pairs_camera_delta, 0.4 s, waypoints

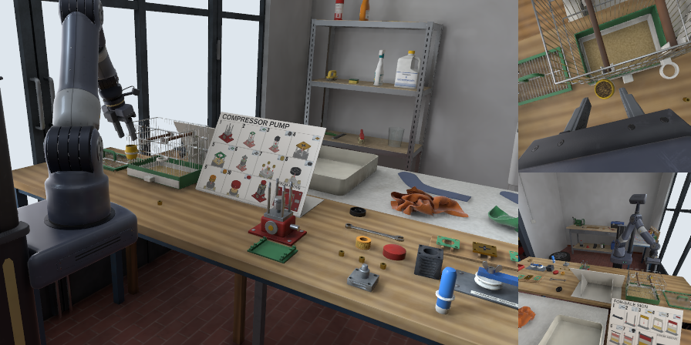R -474 -134 1545, 15 81 57, 85 19 -49, 55. Base. Camera 1362, 4 -95 -30

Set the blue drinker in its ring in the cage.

position x=+0 y=-3 z=-1 | base forward=+0 left=-1 turn_left=+0.0
